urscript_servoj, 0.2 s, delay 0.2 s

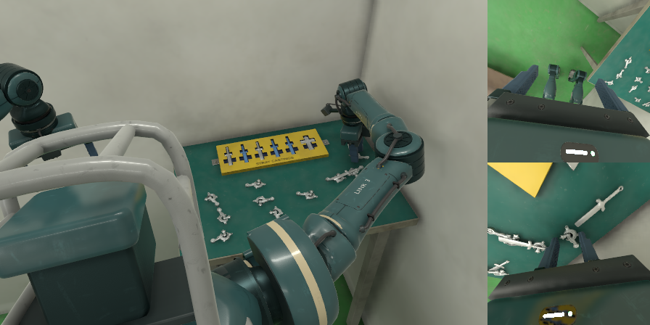R joints 107 74 -121 58 -89 84 -53, 398 -669 22, -12 -15 -98, 59 -81 5, 38. L joints 125 18 -101 80 123 -97 61, 457 57 262, 0 0 -100, 0 -100 0, 110. Torso joints 258. Base. Camera -193 -57 773, 67 -28 -69, -45 -89 -7
servoj([1.8723, 1.2961, -2.1184, 1.0066, -1.5506, 1.4674, -0.9256]) # right
rq_move(167) # right
servoj([2.1878, 0.3209, -1.7603, 1.4041, 2.1427, -1.6871, 1.0621]) # left
rq_move(0) # left
set_torso([0.258])
set_base([0.000, 0.000, 0.0000])

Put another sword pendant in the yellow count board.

servoj([1.8683, 1.2360, -2.0464, 0.8511, -1.4421, 1.5009, -0.7300]) # right
rq_move(205) # right
